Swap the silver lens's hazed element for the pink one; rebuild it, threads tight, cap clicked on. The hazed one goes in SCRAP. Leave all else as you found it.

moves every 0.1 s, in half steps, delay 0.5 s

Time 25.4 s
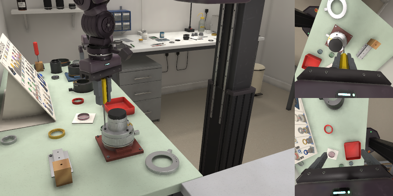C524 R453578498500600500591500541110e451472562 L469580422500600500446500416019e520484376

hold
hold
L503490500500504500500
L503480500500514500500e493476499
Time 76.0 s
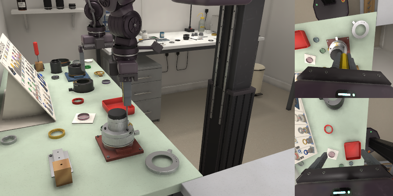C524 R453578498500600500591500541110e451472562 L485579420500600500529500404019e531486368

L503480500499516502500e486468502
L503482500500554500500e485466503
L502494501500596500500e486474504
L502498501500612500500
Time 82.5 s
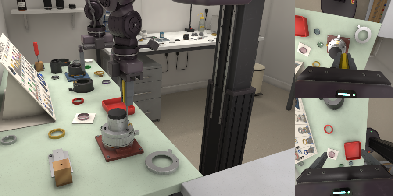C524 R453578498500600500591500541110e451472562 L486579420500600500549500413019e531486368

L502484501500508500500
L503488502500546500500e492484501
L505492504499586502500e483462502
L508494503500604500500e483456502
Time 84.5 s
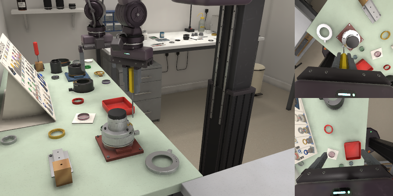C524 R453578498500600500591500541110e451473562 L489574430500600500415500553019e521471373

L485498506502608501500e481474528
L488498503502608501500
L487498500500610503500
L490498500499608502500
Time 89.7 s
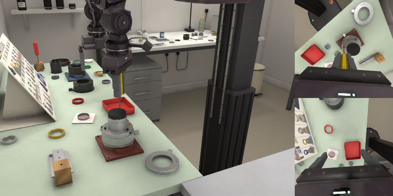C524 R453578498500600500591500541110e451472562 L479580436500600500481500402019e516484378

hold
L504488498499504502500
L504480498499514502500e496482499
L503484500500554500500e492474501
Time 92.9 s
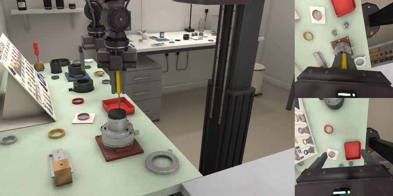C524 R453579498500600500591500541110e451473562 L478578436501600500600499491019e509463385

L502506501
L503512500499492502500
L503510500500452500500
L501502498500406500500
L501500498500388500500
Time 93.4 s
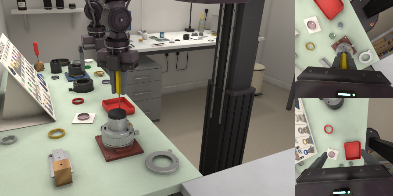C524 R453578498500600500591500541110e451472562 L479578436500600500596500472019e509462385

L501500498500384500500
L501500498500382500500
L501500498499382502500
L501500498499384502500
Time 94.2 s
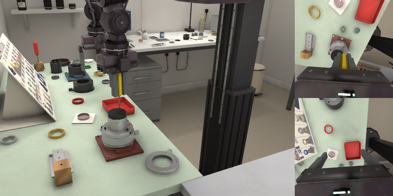C524 R453578498500600500591500541110e451472562 L478580436501600500572499569019e511473382

L501500498500384500500
L501500498499384502500e504510498
L501500498499384502500e500502500
L501500498499382502500e500502500
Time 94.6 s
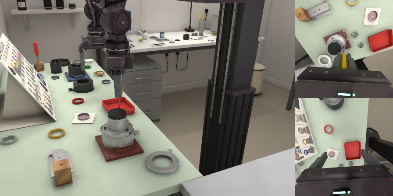C524 R453578498500600500591500541110e451471562 L478580436500600500491500600019e514479379

L501500498499382502500e499500502
L501500498499384502500e499500502
L503500500499384502500e499500502
L503500500499384502500e500502500
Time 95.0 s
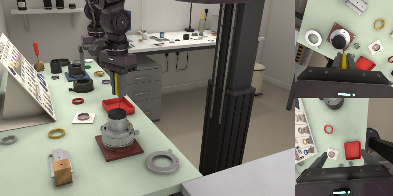C524 R453578498500600500591500541110e451472562 L478580436501600500417500555019e516483379

L501500498499384502500e496496502
L501500498500382500500e499502502
L501500498500382500500e498500503
L503500500499384502500e499502502
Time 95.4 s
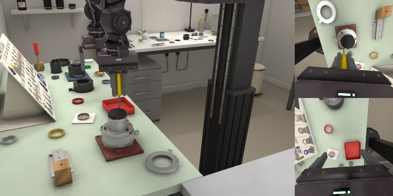C524 R453578498500600500591500541110e451472562 L478580436501600501405501469019e516484378

L503500500499392502500
L503500500499432502500
hold
L501500498500496500500
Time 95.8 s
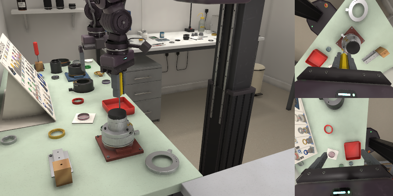C524 R453578498500600500591500541110e451472562 L479579436500600500465501406019e516484378

hold
hold
L503488500499506502500
L504478498499516502500
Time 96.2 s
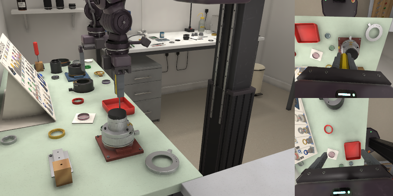C524 R453578498500600500591500541110e451472562 L479579436500600500537500407019e517486378

L503484500500554500500
L503494500500596500500e490474503
L503498500500612500500
L503500500500614500500
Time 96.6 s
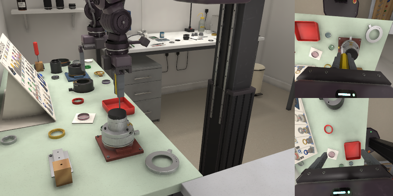C524 R453578498500600500591500541110e451472562 L479579436501600500539500408019e517486378

L503500500500616500500e488474509
L501498498500616500500
L500498500502616501500
L503500500500616500500e488472509
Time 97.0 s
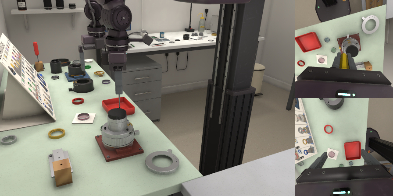C524 R453578498500600500591500541110e451472562 L479577436500600500498500400019e516482378

L503500500500616500500
L502500501500616500500e486472512
L502498501502614501500
L502498501502614501500e486466517
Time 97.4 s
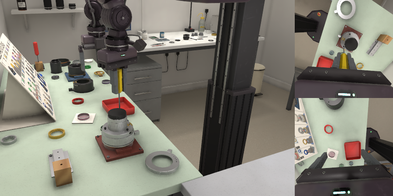C524 R453578498500600500591500541110e451471562 L478577435500600500421500438019e514476379

L503498500500616500500
L503498500499616502500
L503500500502616501500e494490511
L503500500500616500500e498498503
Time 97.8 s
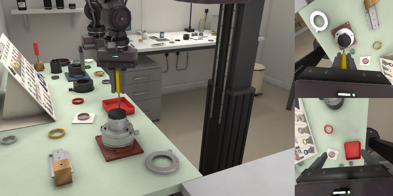C524 R453578498500600500591500541110e451472562 L478577436500600500403500523019e512470381

L503500500500616500500e498504503
L502500501502616501500e499504502
L503500500502616501500e499500502
L504498498500616500500e499502502
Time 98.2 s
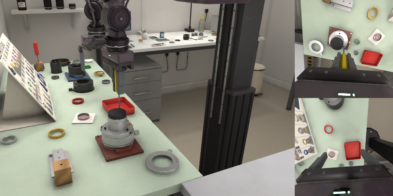C524 R453578498500600500591500541110e451472562 L478577436500600500456500590019e509463385

L503498500500616500500e498502503
L503500500500616500500e498502503
L503500500500616500500e501506496
L506500499500608500500
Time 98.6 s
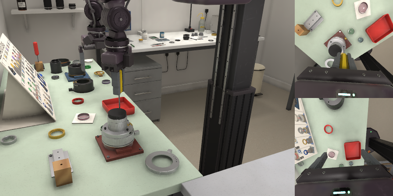C524 R453578498500600500591500541110e451472562 L478578436500600500543500590019e509463385

L503498500502566501500e500498500
L503498500500522500500
L504498498500504500500
hold
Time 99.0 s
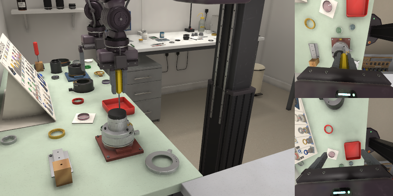C524 R453578498500600500591500541110e451472562 L478578436500600500597500523019e508462386

L503500500
hold
L503506500
L503512500500492500500
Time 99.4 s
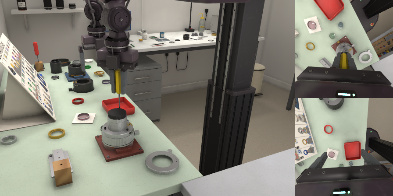C524 R453578498500600500591500541110e451472562 L479578436500600500596500472019e509462385

L500510500500450500500
L501502498500406500500
L503500500499388502500
L501500498499384502500
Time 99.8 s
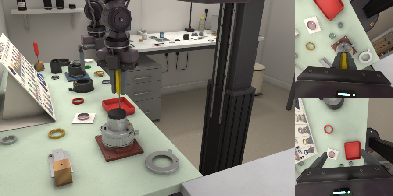C524 R453578498500600500591500541110e451471562 L478578436500600500596500472019e509462385

L501500498500382500500e510532490
Re500506497 L501500498502382501500
L501500498500384503500e511526489
L501500498499384502500
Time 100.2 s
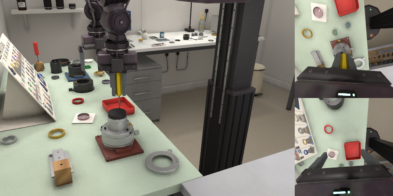C524 R453578498500600500591500541110e451471562 L478579436501600500598499520019e509467384

L501500498500384500500
L501500498500384500500
L501500498499384502500
L501500498499382502500
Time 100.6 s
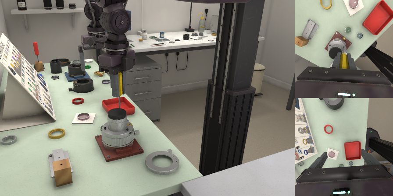C524 R453579498500600500591500541110e451472562 L478579436500600500545500589019e512474381

L501500498499382502500e503506500
L501500498499384502500e499498502
L501500498499384502500e499500502
L501500498499384502500e499502502
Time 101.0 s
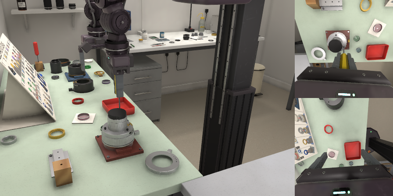C524 R453578498500600500591500541110e451472562 L478579436501600500459500591019e515480379

L501500498500382500500e499500502
L501500498500382500500e499500502
L503500500499384502500e500502500
L503500500499384502500e499500502
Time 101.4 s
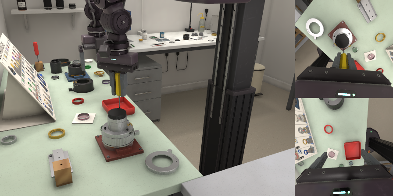C524 R453578498500600500591500541110e451472562 L478579436500600500403500525019e516483378

L503500500499384502500e499502502
L501500498500382500500e496494502
L501500498500382500500
L503500500499392502500e504516501
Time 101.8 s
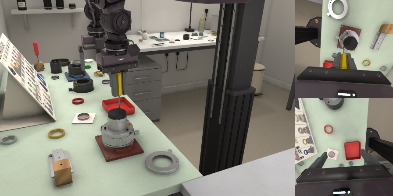C524 R453578498500600500591500541110e451472562 L478579436501600501421501439019e516483378

L503500500499434502500
hold
L501500498500496500500
hold
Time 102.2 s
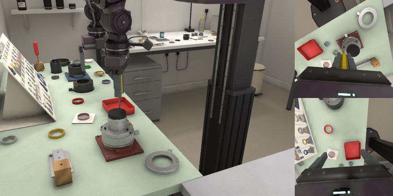C524 R453578498500600500591500541110e451472562 L479579436501600501498501400019e516483378

hold
L503488500499504502500
L503478500499516502500
L503484500499556502500
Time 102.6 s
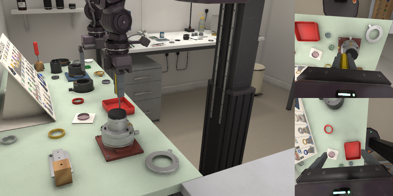C524 R453578498500600500591500541110e451472562 L479579436500600500538500407019e517485378

L503494500500596500500
L503498500500612500500e489474504
L501500498500614500500
L503500500500616500500
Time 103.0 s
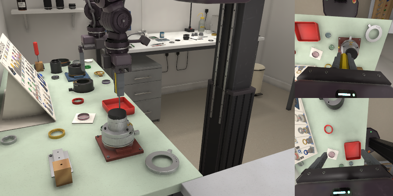C524 R453578498500600500591500541110e451472562 L478578436500600500536500407019e517485378

L503500500500616500500e488474509
L503498500500616500500
L501498498500616500500e489468507
L503500500500614500500
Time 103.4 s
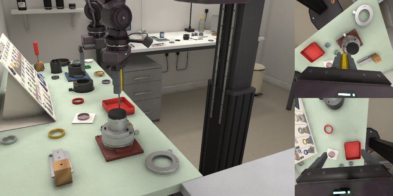C524 R453578498500600500591500541110e451472562 L478577435500600500466500406019e516480378

L502498501500616500500
L502498501502616501500e489470511
Re499502494 L502500501502616501500
L503500500500616500500e486466517
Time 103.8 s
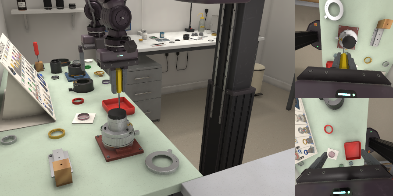C524 R453578498500600500591500541110e451472562 L478577435500600500405500468019e513475380

L503500500500616500500
L502498501502616501500e494486511
L503500500502616501500e499498502
L504498498499614502500e498502503
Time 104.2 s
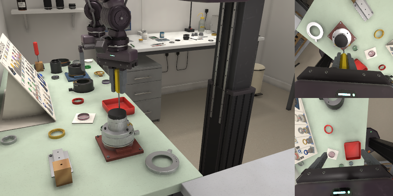C524 R453578498500600500591500541110e451471562 L478577436500600500416500553019e511468382

L503498500499614502500e498504503
L504500501500616500500e499502502
L503498500500616500500e499502502
L503500500500616500500e498498503
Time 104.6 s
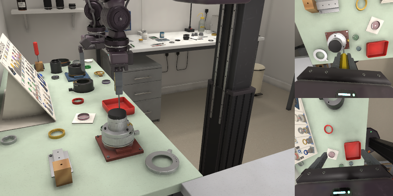C524 R453579498500600500591500541110e451472562 L478577436500600500489500599019e509462385

L503500500500616500500e499504502
L503500500500616500500e501510498
L504500498500608500500
L504498498500566500500e498494503
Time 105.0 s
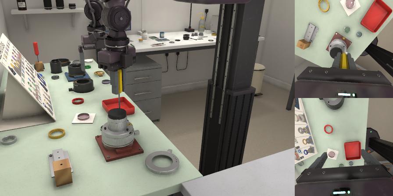C524 R453578498500600500591500541110e451472562 L478577436500600500570500571019e509462385

L503496500500522500500
L503500500
hold
L503500500500500500500
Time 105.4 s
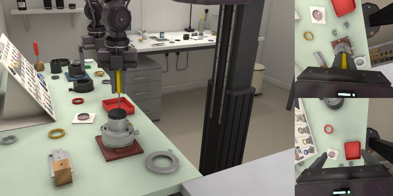C524 R453578498500600500591500541110e451473562 L478578436500600500600500491019e509463385

L503506500
L503512500500492500500
L503508500502450501500
L501502498502406501500
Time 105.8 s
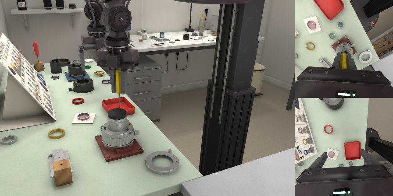C524 R453578498500600500591500541110e451472562 L478578436500600500596500472019e508462386

L500500500500388500500
L500500500500384500500
L501500498500384503500
L501500498500384503500
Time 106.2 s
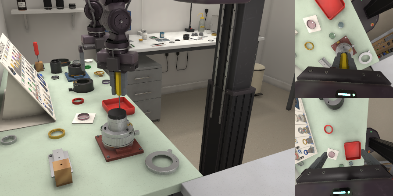C524 R453578498500600500591500541110e451472562 L478579436500600500598500480019e508463386

L501500498500382500500e510526490
L500500500500382500500
L501500498499384502500
L501500498499384502500
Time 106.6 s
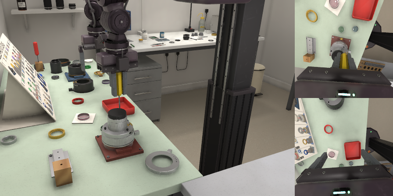C524 R453578498500600500591500541110e451472562 L478579436501600500580499560019e510470382

L501500498500384503500
L501500498500384503500
L501500498499384502500e502506501
L501500498500382500500e498496503
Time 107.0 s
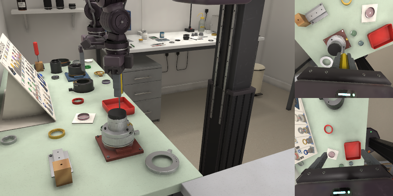C524 R453578498500600500591500541110e451473562 L478579436501600500502500600019e513477380

L501500498500384500500e499500502
L501500498499384502500e499502502
L503500500499384502500e498500503
L501500498499382502500e498500503
